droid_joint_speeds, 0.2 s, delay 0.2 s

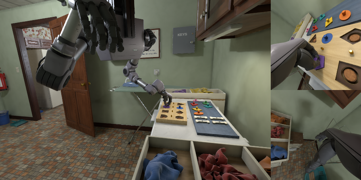R joints 36 42 127 48 -115 26, 486 -386 488, 0 0 -100, 100 0 0, 96, tips 15 -12 123, 26 105 124, 5 106 125, -16 106 122, -40 102 103. L joints -48 -2 117 -43 -73 91, 100 370 58, -13 5 -99, -17 -99 -2, 6, tips 15 -37 123, 21 -57 124, 5 -59 125, -12 -43 56, -28 -40 51. Torso joints 792. Base. Camera 797 -548 460, -75 62 -22, 64 76 -5

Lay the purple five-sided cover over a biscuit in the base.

[0.00, 0.00, 0.00, 0.00, 0.00, 0.00, 0.00, 0.000, 0.000, 0.000, 0.000, 0.000, 0.000, 0.000, 0.000, 0.000, 0.000, 0.000, 0.000, 0.000, 0.000, 0.000, -0.13, 0.04, -0.08, -0.09, 0.30, 0.33, 1.00, 0.000, 0.000, 0.000, 0.000, 0.000, 0.000, 0.000, 0.000, 0.000, 0.000, 0.000, 0.000, 0.000, 0.000, 0.000, 0.000, 0.000, 0.000, 0.00]
